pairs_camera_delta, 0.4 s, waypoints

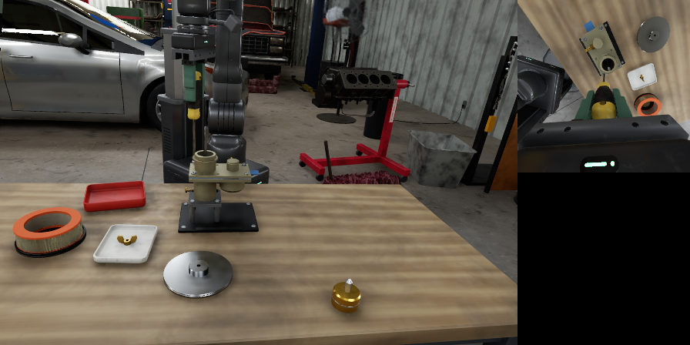R -136 -168 759, -6 92 39, -27 36 -89, 32. Base. Camera 439, 7 -92 -39

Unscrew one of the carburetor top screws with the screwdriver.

position x=+0 y=+1 z=+3 rotation rx=+3.3 ry=-47.2 rz=-19.8 grip=-10 | base forward=+0 left=+0 turn_left=+0.0
